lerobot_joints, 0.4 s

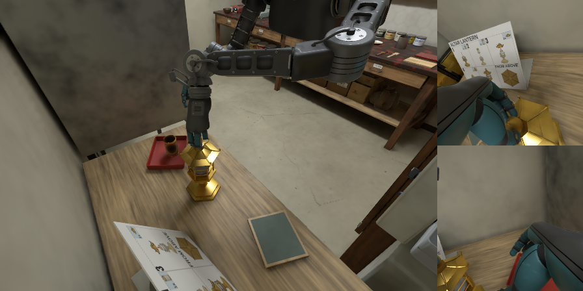R joints 11 16 -36 115 -3 -64 86, 533 -9 265, 30 64 -71, 90 -43 -1, 42, tips 15 8 124, 15 85 126, 7 44 74, -10 40 66. L joints 76 29 -87 79 54 -90 103, 627 176 257, -13 -16 -98, -59 -78 20, 21, tips 14 -28 125, 24 -64 126, 5 -64 125, -10 -43 56. Torso joints 530. Camera 847 652 690, -40 -63 -66, -84 55 -2
{"right_j1.pos": 11.4, "right_j2.pos": 15.5, "right_j3.pos": -36.1, "right_j4.pos": 115.3, "right_j5.pos": -2.6, "right_j6.pos": -63.8, "right_j7.pos": 85.5, "right_grip.pos": 44, "right_thumb_x.pos": 15.1, "right_thumb_y.pos": 7.7, "right_thumb_z.pos": 124.5, "right_index_x.pos": 14.8, "right_index_y.pos": 85.3, "right_index_z.pos": 125.8, "right_middle_x.pos": 6.6, "right_middle_y.pos": 43.8, "right_middle_z.pos": 74.1, "right_ring_x.pos": -9.9, "right_ring_y.pos": 40.4, "right_ring_z.pos": 66.2, "left_j1.pos": 75.8, "left_j2.pos": 29.3, "left_j3.pos": -86.7, "left_j4.pos": 78.7, "left_j5.pos": 53.9, "left_j6.pos": -90.2, "left_j7.pos": 103.5, "left_grip.pos": 21, "left_thumb_x.pos": 14.1, "left_thumb_y.pos": -28.3, "left_thumb_z.pos": 124.6, "left_index_x.pos": 23.7, "left_index_y.pos": -63.8, "left_index_z.pos": 125.7, "left_middle_x.pos": 5.3, "left_middle_y.pos": -63.8, "left_middle_z.pos": 125.1, "left_ring_x.pos": -10.1, "left_ring_y.pos": -43.3, "left_ring_z.pos": 55.8, "t1.pos": 529.8}

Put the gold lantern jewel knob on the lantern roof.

{"right_j1.pos": 11.4, "right_j2.pos": 15.6, "right_j3.pos": -36.0, "right_j4.pos": 115.3, "right_j5.pos": -2.6, "right_j6.pos": -63.9, "right_j7.pos": 85.5, "right_grip.pos": 44, "right_thumb_x.pos": 15.0, "right_thumb_y.pos": 7.8, "right_thumb_z.pos": 124.5, "right_index_x.pos": 14.8, "right_index_y.pos": 85.3, "right_index_z.pos": 125.8, "right_middle_x.pos": 6.7, "right_middle_y.pos": 43.8, "right_middle_z.pos": 74.2, "right_ring_x.pos": -9.9, "right_ring_y.pos": 40.4, "right_ring_z.pos": 66.3, "left_j1.pos": 76.1, "left_j2.pos": 37.4, "left_j3.pos": -87.5, "left_j4.pos": 84.1, "left_j5.pos": 59.3, "left_j6.pos": -67.3, "left_j7.pos": 54.2, "left_grip.pos": 6, "left_thumb_x.pos": 17.4, "left_thumb_y.pos": -40.6, "left_thumb_z.pos": 120.6, "left_index_x.pos": 22.5, "left_index_y.pos": -55.8, "left_index_z.pos": 123.4, "left_middle_x.pos": 6.4, "left_middle_y.pos": -59.1, "left_middle_z.pos": 122.9, "left_ring_x.pos": -10.8, "left_ring_y.pos": -43.1, "left_ring_z.pos": 55.9, "t1.pos": 529.9}
